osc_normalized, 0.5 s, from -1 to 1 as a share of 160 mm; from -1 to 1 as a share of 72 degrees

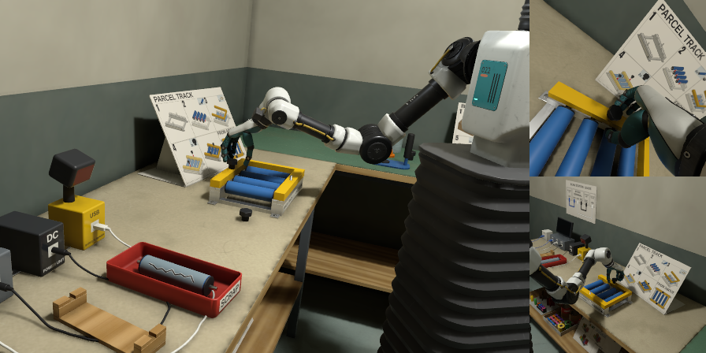R 576 -410 98, 1 0 -100, 82 -57 1, 51, tips 15 17 125, 22 84 126, 5 82 126, -13 78 121, -27 79 109. Base. Camera 830 900 479, -24 -92 -30, -97 22 10

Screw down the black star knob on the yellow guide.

[0.161, 0.278, -0.002, 0.000, 0.000, 0.000, 0.07, 0.000, 0.000, 0.000, 0.008, 0.003, -0.002, -0.001, 0.003, -0.001, 0.000, 0.003, 0.003, 0.000, 0.000, 0.000, -0.005, -0.002, -0.001]
